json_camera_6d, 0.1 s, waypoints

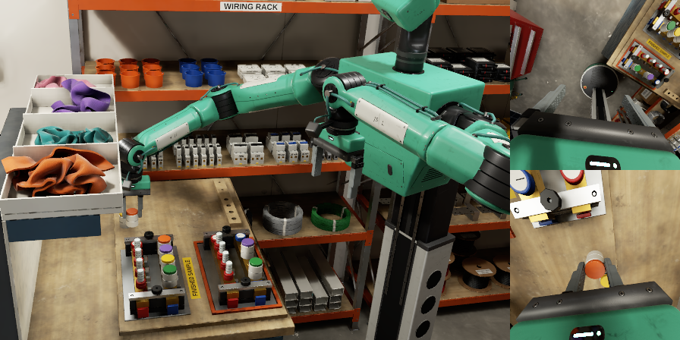R -383 135 1855, -7 90 42, -97 4 -24, 37. L 173 24 1310, -6 90 43, -55 -39 74, 110. Base. Camera 1039, 6 -90 -43
{"right": {"position": [-0.383, 0.135, 1.855], "rotation": [0.230, 0.427, -0.874, -0.971, 0.038, -0.237], "gripper": 0.037}, "left": {"position": [0.173, 0.024, 1.310], "rotation": [-0.830, 0.197, -0.522, -0.555, -0.386, 0.737], "gripper": 0.110}, "base": [0.000, 0.000, 0.000]}

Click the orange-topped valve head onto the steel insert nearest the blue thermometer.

{"right": {"position": [-0.341, 0.114, 1.834], "rotation": [0.228, 0.424, -0.876, -0.972, 0.042, -0.233], "gripper": 0.027}, "left": {"position": [0.174, 0.024, 1.309], "rotation": [-0.830, 0.196, -0.522, -0.555, -0.387, 0.737], "gripper": 0.110}, "base": [0.000, 0.000, 0.000]}
